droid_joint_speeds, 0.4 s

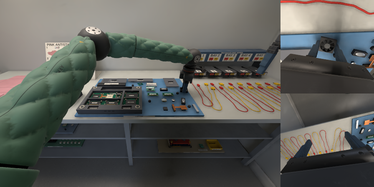R joints 6 111 16 119 -61 98 -147, 525 -511 1103, 0 0 -100, 0 100 0, 110. L joints 108 -3 -107 76 -68 78 -31, 758 -295 881, 0 0 -100, -96 26 0, 47. Torso joints 478. Head 0 33. Camera 149 -7 1256, 83 0 -56, 0 -100 -1

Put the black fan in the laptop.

[0.00, 0.00, 0.00, 0.00, 0.00, 0.00, 0.00, 0.00, 0.10, 0.08, 0.08, 0.05, 0.06, 0.10, -0.01, 0.67, 0.000, 0.00, 0.00]
